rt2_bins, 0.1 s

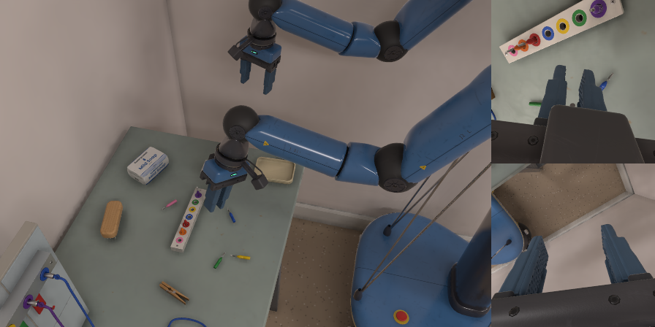R 605 -72 139, 8 4 -100, 94 -33 6, 60. L 618 270 56, 24 26 -94, -55 -76 -35, 18. Camera 357 895 955, 19 -63 -75, -97 -26 -2

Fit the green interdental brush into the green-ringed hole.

0 128 128 128 128 128 128 92 126 133 128 136 134 119 207
